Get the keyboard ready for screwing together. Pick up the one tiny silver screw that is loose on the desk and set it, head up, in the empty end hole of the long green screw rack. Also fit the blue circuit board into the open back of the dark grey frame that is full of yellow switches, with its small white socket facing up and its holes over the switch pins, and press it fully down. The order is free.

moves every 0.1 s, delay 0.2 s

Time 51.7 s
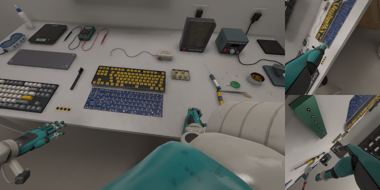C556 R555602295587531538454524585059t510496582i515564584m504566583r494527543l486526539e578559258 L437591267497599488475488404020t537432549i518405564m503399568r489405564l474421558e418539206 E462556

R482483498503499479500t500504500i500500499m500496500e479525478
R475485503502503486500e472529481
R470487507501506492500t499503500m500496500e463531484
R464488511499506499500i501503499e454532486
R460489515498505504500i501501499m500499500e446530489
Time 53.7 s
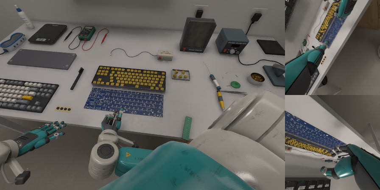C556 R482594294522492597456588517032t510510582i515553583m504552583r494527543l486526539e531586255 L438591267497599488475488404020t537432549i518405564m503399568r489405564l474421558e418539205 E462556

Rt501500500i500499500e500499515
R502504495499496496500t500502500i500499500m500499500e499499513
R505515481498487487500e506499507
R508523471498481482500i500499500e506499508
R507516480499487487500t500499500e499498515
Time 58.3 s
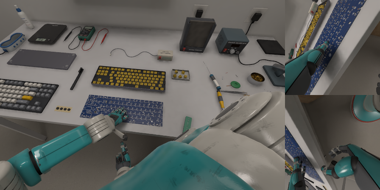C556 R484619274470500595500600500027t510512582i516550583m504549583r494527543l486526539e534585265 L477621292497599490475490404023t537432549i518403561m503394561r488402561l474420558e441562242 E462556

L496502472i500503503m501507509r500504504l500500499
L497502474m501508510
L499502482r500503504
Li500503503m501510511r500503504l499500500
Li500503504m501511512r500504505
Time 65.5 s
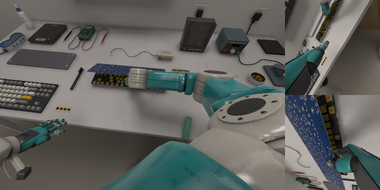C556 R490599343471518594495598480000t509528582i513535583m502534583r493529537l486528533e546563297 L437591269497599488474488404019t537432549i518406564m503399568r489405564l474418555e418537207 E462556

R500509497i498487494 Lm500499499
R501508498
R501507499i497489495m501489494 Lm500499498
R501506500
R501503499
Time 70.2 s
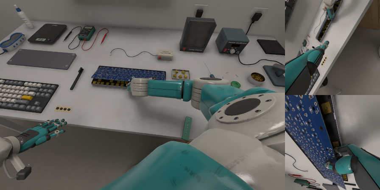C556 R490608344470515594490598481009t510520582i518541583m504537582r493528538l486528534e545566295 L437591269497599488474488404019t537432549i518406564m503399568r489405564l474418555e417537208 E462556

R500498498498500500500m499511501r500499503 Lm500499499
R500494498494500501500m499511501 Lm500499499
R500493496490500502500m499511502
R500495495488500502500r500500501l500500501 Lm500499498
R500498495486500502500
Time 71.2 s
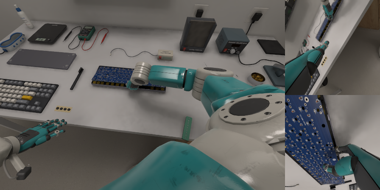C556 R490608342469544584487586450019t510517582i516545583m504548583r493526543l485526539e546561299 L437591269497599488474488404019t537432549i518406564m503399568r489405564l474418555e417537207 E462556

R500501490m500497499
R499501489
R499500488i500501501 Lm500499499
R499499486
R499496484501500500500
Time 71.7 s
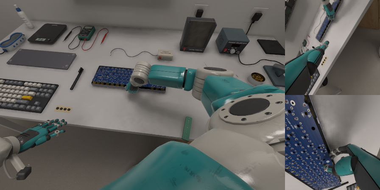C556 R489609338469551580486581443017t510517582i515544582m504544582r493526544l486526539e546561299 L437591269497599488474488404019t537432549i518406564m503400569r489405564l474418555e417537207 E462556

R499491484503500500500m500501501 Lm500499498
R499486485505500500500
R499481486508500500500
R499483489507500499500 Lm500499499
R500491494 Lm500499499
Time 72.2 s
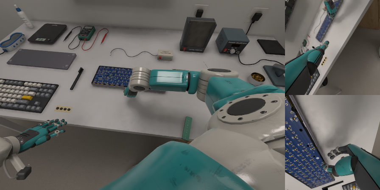C556 R488605330469547582487584447017t510517582i515545583m504545583r493526544l486526539e548561298 L437591269497599488474488404019t537432549i518406564m503399568r489405564l474418555e417537208 E462556

R500498498501500500500
Lm500499498
hold
R500498500500504503500
R498496503500509507500 Lm500499499
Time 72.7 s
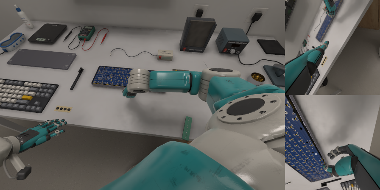C556 R488602329469543585487586451017t510517582i515545583m504545583r493526544l486526539e549561298 L437591269497599488474488404019t537432549i518406564m503399568r489405564l474418555e418537208 E462556

R495493507500516513500t500501500i500499500m500499500 Lm500499499
R492489510500524519500
R492488511499528524500t500504499i500496499m500497499 Lm500499498
R493488511498529526500t500501500i500499500m500499500e492514490
R495489510497528526500t500504499i500497499m500497499
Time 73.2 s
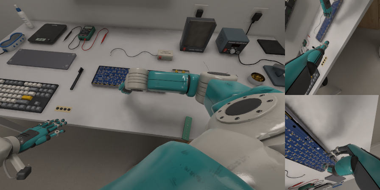C556 R486598332485538591456580459016t510518582i515544583m504544583r493526544l486526539e548563296 L437591269497599488474488404019t537432549i518406564m503399568r489405564l474418555e417537208 E462556

R496491509496527527500t501511497i500494498m499494498r500500499l500500499 Lm500499499
R496493509496526528500t500503499i500498499m500498499r500501500l500499500 Lm500499499
R497494508496526528500t501508497i499496499m500496498r500500499l500500499
R498495506496525527500t500498501i500502501m500501501r500500501l500500501 Lm500499498
R499497505495524528500t501506498i500498499m500497499r500500499l500500499
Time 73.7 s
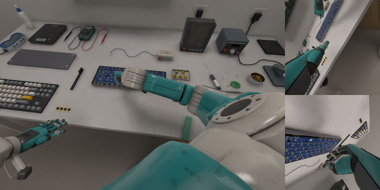C556 R484594338511544589410543490003t510526580i515538581m504539581r493527543l486526539e545571291 L437591269497599488474488404019t537432549i518406564m503399568r489405564l474418555e418537208 E462556

R499498505495523528500t500497502i501502501m500501501r500500501l500500501
R500500505495522528500t500506498i500497499m500497499r500500499l500500499 Lm500499499
R500502504494521528500t499497502i500502501m500501501r500500501l500500501
R501503503494520528500t500506498i499497499m500496499r500500499l500500499
R501504503494520529500t500497501i500501501m500501501r500500501l500500501 Lm500499498
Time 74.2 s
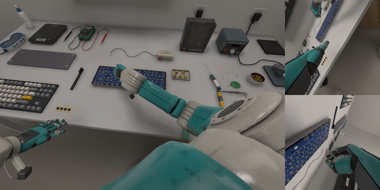C556 R483594341521561577405495529000t511529580i515537582m504537581r493527543l486526539e539578282 L437591269497599488474488404019t537432549i518406564m503399568r489405564l474418555e418537208 E462556

R502506502494520529500t501506498i500496499m500497499r500500499l501500499e483508482
R502508501494519529500t500498501i500501501m500501501r500500501l501500501e488505488
R503508501494518529500t501506498i500497499m500496499r500500499l500500499e493503492 Lm500499499
R504509501494518530500t499499502i500497501m500497501r500500501l500500501e495502494 Lm500499499
R505511501494518530500m500496501e496502494
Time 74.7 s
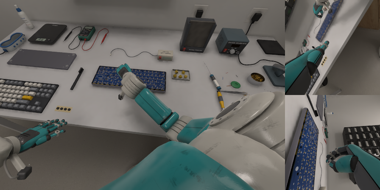C556 R483598342509577563435457562000t511529580i515537582m504536582r493526543l486526539e531583273 L437591269497599488474488404019t537432549i518406564m503400569r489405564l474418555e418537208 E462556

R505510500495516527500t499500501i500496500e496501495 Lm500499498
R504508499496512521500t500506498i499495498m499496498r500500499e497501497
R503505499498508514500t500508497i499495498m499496497r500500498l500500498e498500499
Rt500507498i499497499m500497498e498500500 Lm500499499
Rr500500498 Lm500499499
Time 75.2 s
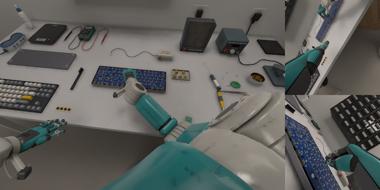C556 R485603343488582556478443579000t510529582i516533583m504533583r493526543l486526540e530584269 L437591269497599488474488404019t537432549i518406564m503399568r489405564l474418555e418537208 E462556

Rl500500499
Rl500501499 Lm500499498
R501504499r500501499
R501513499e500499503
R501517498e501499505 Lm500499499
R501515498e500499504 Lm500499499
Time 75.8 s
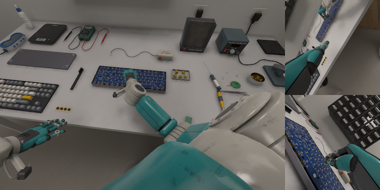C556 R485604343487582556481443580000t510529582i516534583m505533583r494527541l486526537e530584269 L437591269497599488474488404019t537432549i518406564m503399568r489405564l474418555e418537208 E462556

R501511498e498499503
R501508499e499499504 Lm500499498
R501507499e499499504
R501507499t500505498e499499504
R501506499t501512495i498492497m498494497e499499504 Lm500499499
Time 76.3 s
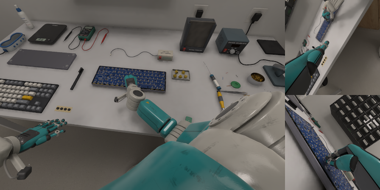C556 R485611342487582556481442579000t510529582i516534583m505533583r494527540l486527537e530584270 L437591269497599488474488404019t537432549i518406564m503399568r489405564l474418555e418537208 E462556

R500505500t504525482i495483491m497485490l500500499e499499505
R499504501t504523485i496484492m499485491r500500499e499498505
R499503500t503515492i497490495m501488494e499498505 Lm500499498
R499503499t501505498i499496498m500493497e499499504
Rt501499501i500499500m500496499r500500501l501500501
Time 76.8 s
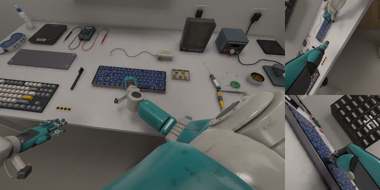C556 R484613342487581557481442579000t510539578i515530582m504532582r494527540l486527536e530583272 L437591269497599489474488404020t537432549i518406564m503399567r489405564l474418555e417537209 E462556

R502503500t501500500 Lm500499499
R504503500i498497499 Lm500499499
R505503499i498496498r500500501
R506503499t500498501i499498499m500497499r499500500 Lm500499498
Rr500500499
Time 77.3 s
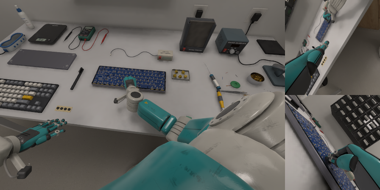C556 R484613342487581557481442579000t511537580i516533583m504533582r494527541l486527537e531583273 L437591269497599489474488404019t537432549i518406564m503399568r489405564l474418555e417537209 E462556

R503503500t499498500
R501500502 Lm500499499
R501494505i500498500l500500499 Lm500499499
R502490511t499498500
R503490518 Lm500499498
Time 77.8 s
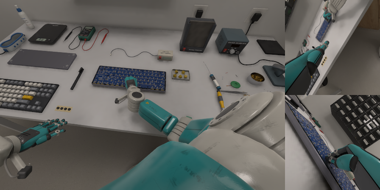C556 R485613342487582556481442579000t511536580i516533583m504533582r494527540l486527537e532583273 L437591269497599489474488404019t537432549i518406564m503399568r489405564l474418555e418537209 E462556

R503496519
R503502515t498499500
R502506508 Lm500499499
R502508502t498499500m500499500 Lm500499499
R502509499
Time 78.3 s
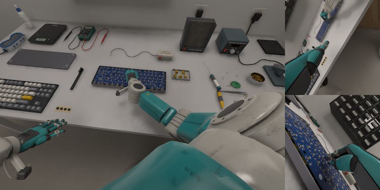C556 R485611350487582556481443580000t511535579i517532583m504531582r494527540l486527536e531581278 L437591269497599488474488404019t537432549i518406564m503400569r489405564l474418555e418537208 E462556

R501508497 Lm500499498
R501510497499500500500i501500500
R501512499
R501512499 Lm500499499
Ri499499500
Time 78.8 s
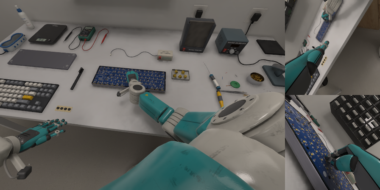C556 R485613351487581557481442579000t511536579i517533583m504534582r494527540l486527536e528581279 L437591269497599489474488404019t537432549i518406564m503399568r489405564l474418555e417537209 E462556

hold
Rm500494499 Lm500499498
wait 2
R501499501 Lm500499499
R501489502 Lm500499499
R502481500
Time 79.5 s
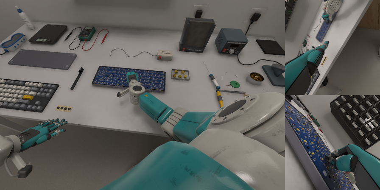C555 R485614351487581557481441579000t511536578i518534583m504536582r494527540l486527536e528581279 L437591270497599489474488404019t537432549i518406564m503400568r489405564l474418555e417537210 E462556

R504475494t498499500 Lm500499498
R508473487t498496500i501501500m500500499r500500501l500500501
R510474482t497491501i501504501m500504500l500499502
R512476478t497486502i502510502m501510501r500500501l500499503 Lm500499499
R513477476t497487502i501509502m501508501r500500501 Lm500499499
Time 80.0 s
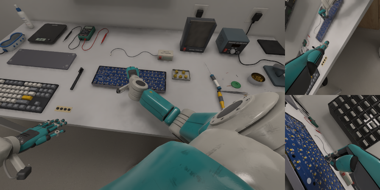C556 R487605348487582556481443580000t511534579i517532583m504532582r494527540l486526536e534581277 L437591269497599489474488404019t537432549i518406564m503399568r489405564l474418555e418537208 E462556

R515481474t498482501i501516501m500515501r500500501e522499489
R516485472t500493500i499507500m500505500r500500501 Lm500499498
R517489471t501486500i500516499m500514500r500500501
R516492472t501486501i500517499m500514500r500500501
R511495482i499516499r500500501 Lm500499499
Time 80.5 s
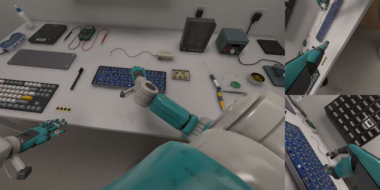C556 R494594335487582556481443580019t508515581i518544585m504546583r494527542l486525539e546582270 L437591269497599488474488404019t537432549i518406564m503399568r489405564l474418555e418537208 E462556

R505498493i499510498 Lm500499499
Ri499505498
Rt501500501i499503498 Lm500499498
Ri500503498
Ri500503498
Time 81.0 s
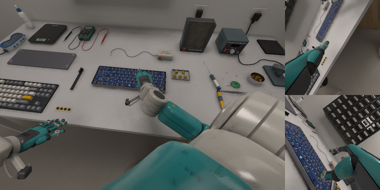C556 R498592328487582556481443580047t509502582i516559585m504560583r494527543l486525539e552581265 L437591269497599488474488404019t537432549i518406564m503399568r489405564l474418555e417537208 E462556

Ri500503498 Lm500499499
Ri500503498
Ri500503498
Ri501502498 Lm500499498
R500500499
Ri500500498
Lm500499499
R501500500 Lm500499499
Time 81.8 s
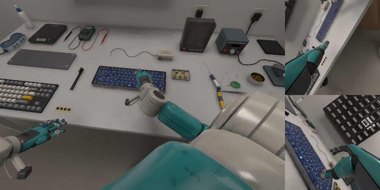C556 R498592328487582556481443580048t510502583i516560583m504560583r494527543l486525539e551581265 L437591269497599488474488404019t537432549i518406564m503399568r489405564l474418555e417537208 E462556

hold
Lm500499498
hold
hold
Lm500499499
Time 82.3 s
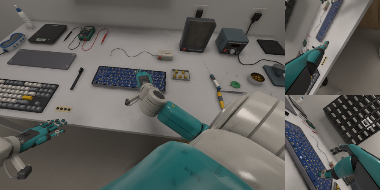C556 R498592328487582556481443580048t510502583i515560583m504560583r494527543l486525539e551581265 L437591269497599488474488404019t537432549i518406564m503399568r489405564l474418555e417537208 E462556

Lm500499499
hold
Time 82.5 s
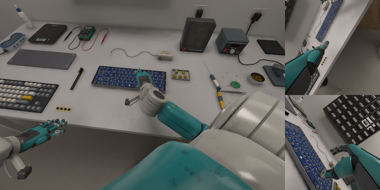C556 R498592328487582556481443580048t510502583i515560583m504560583r494527543l486525539e551581265 L437591269497599488474488404019t537432549i518406564m503400569r489405564l474418555e417537208 E462556

Lm500499498
hold
hold
Lm500499499
Lm500499499
hold
Lm500499498
hold
hold
Lm500499499
hold
hold
Lm500499498
hold
hold
Lm500499499
Lm500499499
hold
Lm500499498
hold
hold
Lm500499499
Lm500499499
hold
Lm500499498
hold
hold
Lm500499499
Lm500499499
hold
Lm500499498
hold
hold
Lm500499499
hold
hold
Lm500499498
hold
hold
Lm500499499
Lm500499499
hold
Lm500499498
hold
hold
Lm500499499
Lm500499499
hold
Lm500499498
hold
hold
Lm500499499
Lm500499499
hold
Lm500499498
hold
hold
Lm500499499
hold
hold
Lm500499498
hold
hold
Lm500499499
Lm500499499
hold
Lm500499498
hold
hold
Lm500499499
Lm500499499
hold
Lm500499498
hold
hold
Lm500499499
Lm500499499
hold
Lm500499498
hold
hold
Lm500499499
hold
hold
Lm500499498
hold
hold
Lm500499499
Lm500499499
hold
Lm500499498
hold
hold
Lm500499499
Lm500499499
hold
Lm500499498
hold
hold
Lm500499499
Lm500499499
hold
Lm500499498
hold
hold
Lm500499499
hold
hold
Lm500499498
hold
hold
Lm500499499
Lm500499499
hold
Lm500499498
hold
hold
Lm500499499
Lm500499499
hold
Lm500499498
hold
hold
Lm500499499
Lm500499499
hold
Lm500499498
hold
hold
Lm500499499
Lm500499499
hold
Lm500499498
hold
hold
Lm500499499
hold
hold
Lm500499498
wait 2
Lm500499499
Lm500499499
hold
Lm500499498
done
